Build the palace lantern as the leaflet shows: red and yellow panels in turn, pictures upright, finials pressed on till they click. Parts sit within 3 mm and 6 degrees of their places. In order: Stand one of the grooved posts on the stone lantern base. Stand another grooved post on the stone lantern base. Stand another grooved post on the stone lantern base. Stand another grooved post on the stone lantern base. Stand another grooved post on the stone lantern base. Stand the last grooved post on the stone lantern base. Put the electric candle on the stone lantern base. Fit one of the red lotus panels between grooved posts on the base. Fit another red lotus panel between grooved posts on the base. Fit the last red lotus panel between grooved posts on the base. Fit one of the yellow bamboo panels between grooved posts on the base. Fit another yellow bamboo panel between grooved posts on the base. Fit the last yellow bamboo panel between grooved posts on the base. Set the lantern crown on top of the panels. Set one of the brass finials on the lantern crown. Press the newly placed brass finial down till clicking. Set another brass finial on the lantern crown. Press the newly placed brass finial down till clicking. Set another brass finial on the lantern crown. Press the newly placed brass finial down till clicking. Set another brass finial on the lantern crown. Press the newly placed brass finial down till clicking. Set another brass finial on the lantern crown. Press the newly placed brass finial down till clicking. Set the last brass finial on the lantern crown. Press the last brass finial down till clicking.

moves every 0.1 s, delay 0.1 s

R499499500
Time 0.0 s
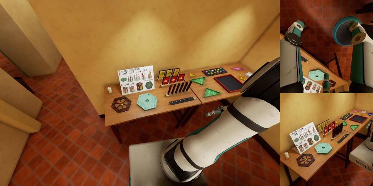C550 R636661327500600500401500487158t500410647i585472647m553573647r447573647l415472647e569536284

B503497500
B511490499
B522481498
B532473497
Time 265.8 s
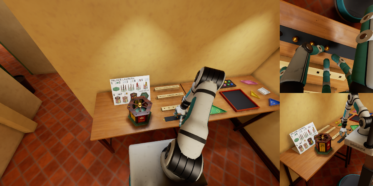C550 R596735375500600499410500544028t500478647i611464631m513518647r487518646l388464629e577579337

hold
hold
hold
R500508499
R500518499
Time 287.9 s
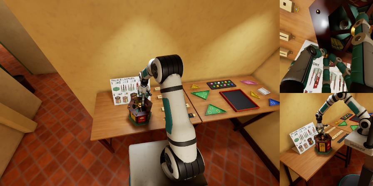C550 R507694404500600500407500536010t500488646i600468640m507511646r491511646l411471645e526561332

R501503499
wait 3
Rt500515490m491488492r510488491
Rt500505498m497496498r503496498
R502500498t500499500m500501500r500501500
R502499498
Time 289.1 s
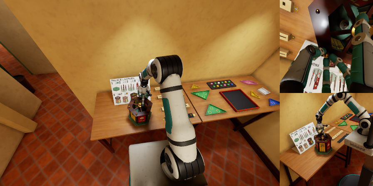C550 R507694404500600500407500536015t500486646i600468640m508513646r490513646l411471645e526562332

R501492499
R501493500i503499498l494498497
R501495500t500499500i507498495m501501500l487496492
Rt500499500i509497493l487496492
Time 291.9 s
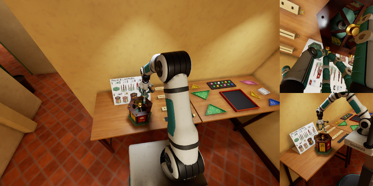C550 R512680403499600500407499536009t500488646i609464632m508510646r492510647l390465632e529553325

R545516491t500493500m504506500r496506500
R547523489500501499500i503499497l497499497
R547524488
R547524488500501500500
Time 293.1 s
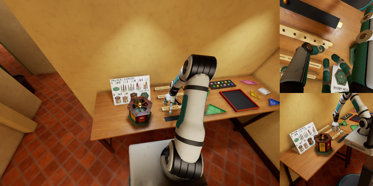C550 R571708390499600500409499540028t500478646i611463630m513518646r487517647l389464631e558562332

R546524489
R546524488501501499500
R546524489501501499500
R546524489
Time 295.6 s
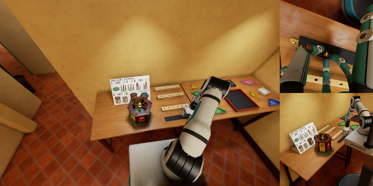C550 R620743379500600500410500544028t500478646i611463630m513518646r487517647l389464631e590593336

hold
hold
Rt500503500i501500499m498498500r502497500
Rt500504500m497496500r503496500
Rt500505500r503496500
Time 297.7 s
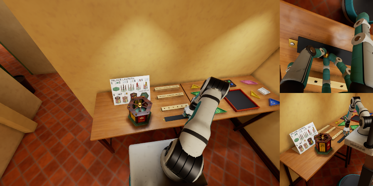C550 R620743379500600500410500544010t500487646i600467640m507511646r492511647l401468641e590593336

R497480499
R492472498i499500500l504501502
R480469496
R465470494l504501502
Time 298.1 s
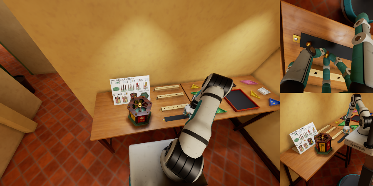C550 R617734379500600500410500544010t500487646i599468640m507511646r493511647l405469642e588587334

R456472493i496501502l504501502
R454473492500501500500t500517489i494502503m491488491r510486490
R454474492t500519487i494502503m490486489r511484488l503501501
R454474492t500521485i495502503m489484488r513483486
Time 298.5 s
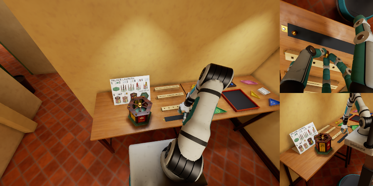C550 R599722376501600500411500545010t500487646i595469642m507511646r493511647l409470644e578572332

R455473492t500522485i495502502r513482486
R455473492m488483487
R454473492
R454473492
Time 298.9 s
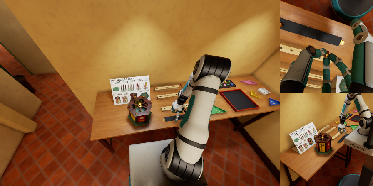C550 R579711373501600500411500545010t500487645i589471645m508511646r493511646l411471645e565559328

R455474492
R455474492
R455473492
R455473492
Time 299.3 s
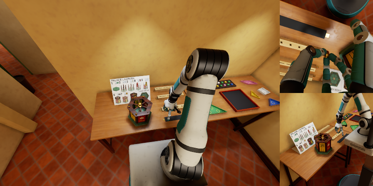C550 R559700369501600500411501545010t500487645i589471645m508511646r493511646l410471645e552549321

R455474493
R455474492500501501500
R456473493
R456473492
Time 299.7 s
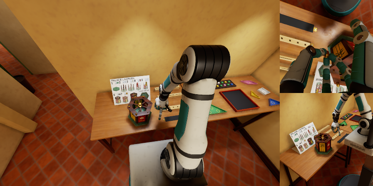C550 R540688366501600501411500546010t500487645i589471645m508511646r493511646l410471645e542542310

R456478493
R458488493
R466501494
R476516496
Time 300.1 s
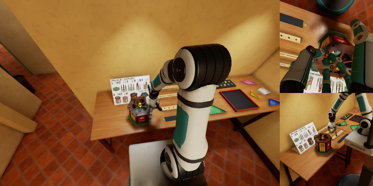C550 R521681363501600501411500546010t500487645i589471645m508511646r493511646l410471645e535538302

R486523498
R495522499
R500514500
R502506499
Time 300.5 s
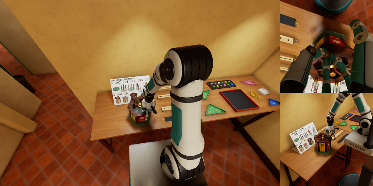C550 R516690362501600500411500546010t500487645i589471645m508511646r493511646l410471645e531541308

R502500499500500500500
hold
R501499499
R501501499
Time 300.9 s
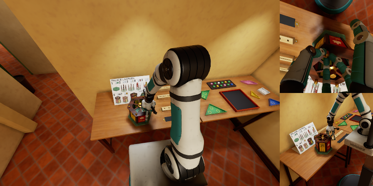C550 R516691363501600500411500546010t500487645i589471645m508511646r493511646l410471645e530542310

R502503499
R502504499
R502504499
R501504499
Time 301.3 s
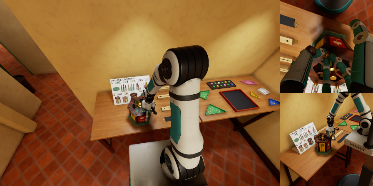C550 R516693362501600500411500546010t500487645i589471645m508511646r493511646l410471645e530543311

R501505499
R501505499
R502505499
R501503499
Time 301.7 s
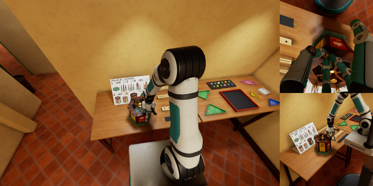C550 R516695362501600500411500546010t500487645i589471645m508511646r493511646l410471645e529544313

hold
hold
Rt500520487m488485488r511484488
R502500499t500509495m494493495r505493495
Rt500499500m500499500r501500500
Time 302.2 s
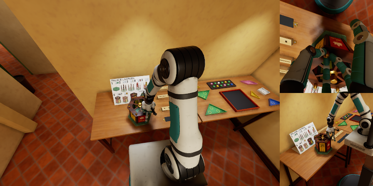C550 R516695363500600500411500546009t500487645i589471645m508511646r493510646l410471645e529544313

R501499498m501500500r500501500
Rm501501500r500501500
R501498499t500500499r499501499
R502494499t500499499i503499499m501502499r498502499l497499499
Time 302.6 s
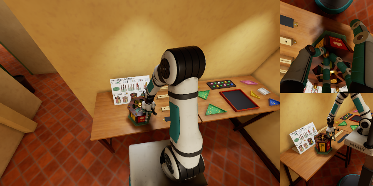C550 R516695362501600500411500546013t500485646i589471645m509512646r492512647l410471645e529544313

R502491498
R501490498t500499500
R501492499i507498496m501501501r499501501l494498496
R501495500t500499501i513496492r499501501l488496492
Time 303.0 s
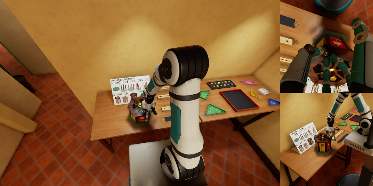C550 R516692362501600500411500546017t500484645i591470644m510513645r491513646l408470644e530543310

Ri513496492l487496492
Rt500499501i511496492l488496492
Ri509497493l491497493
Ri507497494m500501500l494498495
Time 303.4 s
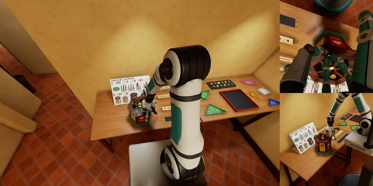C550 R516691362501600500411500546019t500483646i605466636m510514646r490514647l393465635e530542310

Ri505498496
R502499499
R503499498i501500499l498500498
hold
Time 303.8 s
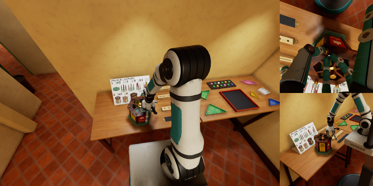C550 R516691362501600500411500546020t500482647i612463629m510515646r490514647l389464631e530542310

R502500499
Ri501500499l497499497
hold
Rt500504500m498497500r502497500l497499497
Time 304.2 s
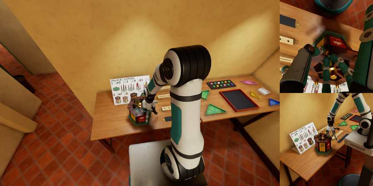C550 R516691362501600500411500546020t500482647i612463629m510515646r490514647l390465632e530542310

Rt500505500m498496500r503496500
R501500499t500506500m497496500r503495500l498499498
R501501499t500506500m497496500r503495500
R501502499t500505500m497496500r503495500
